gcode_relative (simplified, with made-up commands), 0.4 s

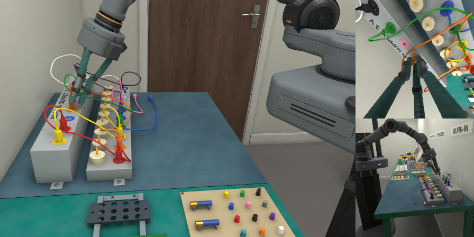R 493 489 119, 16 40 -90, -32 -84 -43, 15. Base. Camera -219 686 415, 72 -54 -44, -57 -82 6

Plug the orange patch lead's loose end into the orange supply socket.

G91 G1 X-0.2 Y-0.3 Z-17.7 A-0.2 B-0.1 C0.0 S0.2
